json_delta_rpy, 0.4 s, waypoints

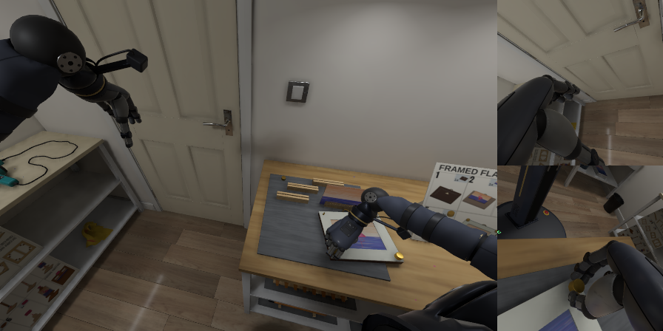R 311 -392 45, 0 0 -100, -31 95 0, 15, tips 15 32 123, 24 61 125, 6 62 125, -10 40 64, -21 39 58. L 609 142 441, 0 0 -100, -100 0 0, 96, tips 15 12 123, 21 -106 124, 4 -106 125, -13 -107 122, -28 -104 102. Base. Camera 131 -24 686, 72 -21 -66, -28 -96 0

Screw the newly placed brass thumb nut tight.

{"right": {"position": {"x": 0.2, "y": 0.9, "z": 0.1}, "rotation": {"roll": 0.3, "pitch": -0.1, "yaw": -41.1}, "grip": 0.00, "thumb": {"thumb_x": 1.4, "thumb_y": 11.4, "thumb_z": -3.2}, "index": {"index_x": -1.1, "index_y": -7.0, "index_z": -1.9}, "middle": {"middle_x": 0.0, "middle_y": -5.9, "middle_z": -2.0}, "ring": {"ring_x": 0.1, "ring_y": -0.1, "ring_z": -4.7}, "little": {"little_x": 1.0, "little_y": 0.0, "little_z": -3.4}}, "left": {"position": {"x": -0.1, "y": 0.2, "z": 0.0}}, "base": {"forward": -0.1, "left": -0.1, "turn_left": 0.0}}
